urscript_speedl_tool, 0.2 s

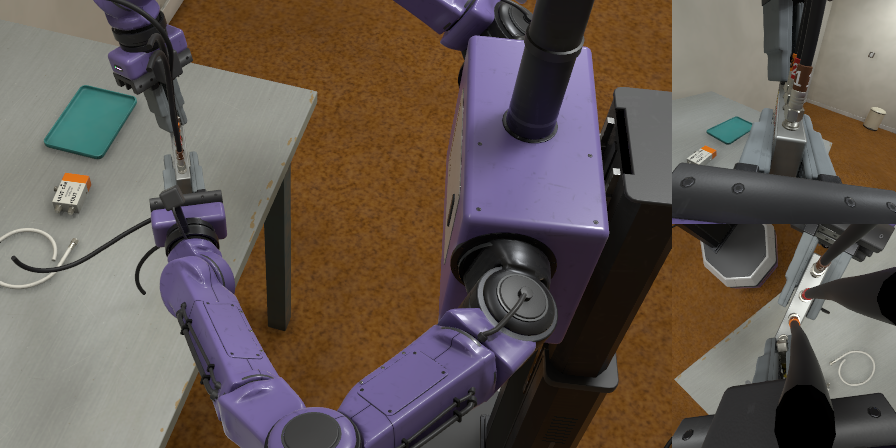R -195 895 904, 20 96 -18, -69 1 -73, 11. L -180 940 856, -20 0 98, 98 0 20, 24. Camera 2049, 3 78 63, 100 -4 0

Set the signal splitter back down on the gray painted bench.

speedl(in_tool([0.002, -0.016, -0.002, -0.52, 0.03, 1.64]), a=5) # right
rq_move(254) # right
speedl(in_tool([0.000, 0.000, 0.000, 0.00, 0.00, 0.00]), a=5) # left
rq_move(254) # left
